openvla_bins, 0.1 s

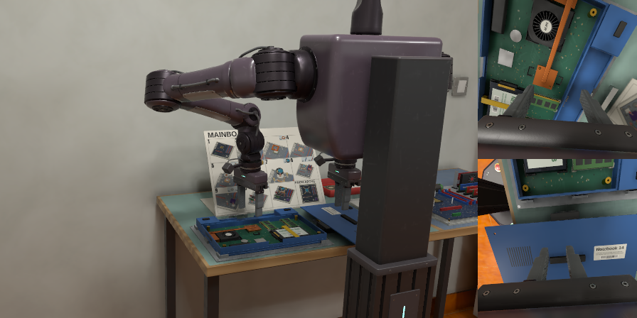R 317 140 1482, -3 97 24, -37 -23 90, 28. L 34 150 1464, 1 97 26, -59 -21 78, 74. Base. Camera 570, 2 -97 -24

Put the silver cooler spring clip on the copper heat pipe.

128 128 128 128 128 128 64 124 125 140 127 98 121 185 128 128 128
